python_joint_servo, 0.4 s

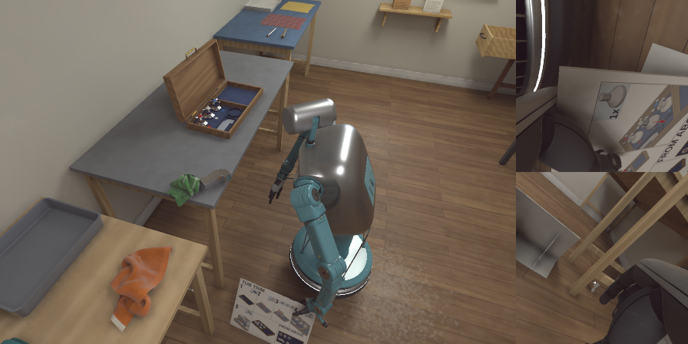R joints 57 58 -94 102 6 4 28, 399 -161 378, 9 24 -97, 33 91 26, 40, tips 15 9 125, 15 84 125, 7 44 74. L joints -14 27 -22 48 4 33 -82, 123 385 212, 64 37 -67, 3 87 50, 15, tips 15 -32 124, 21 -61 125, 4 -62 125. Torso joints 12. Base. Camera 122 1071 1824, 21 -69 -69, -95 -31 1
right.servo_j([0.994, 1.007, -1.649, 1.775, 0.108, 0.066, 0.480])
right.gripper.move(0.040)
right.move_thumb(0.015, 0.009, 0.125)
right.move_index(0.015, 0.084, 0.125)
right.move_middle(0.007, 0.044, 0.074)
left.servo_j([-0.236, 0.472, -0.388, 0.835, 0.065, 0.573, -1.435])
left.gripper.move(0.015)
left.move_thumb(0.015, -0.032, 0.124)
left.move_index(0.021, -0.061, 0.125)
left.move_middle(0.004, -0.062, 0.125)
torso.move(0.012)
base.move(0.000, 0.000, 0.000)

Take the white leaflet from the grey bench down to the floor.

left.gripper.move(0.002)
left.move_thumb(0.015, -0.038, 0.124)
left.move_index(0.021, -0.052, 0.126)
left.move_middle(0.004, -0.056, 0.125)
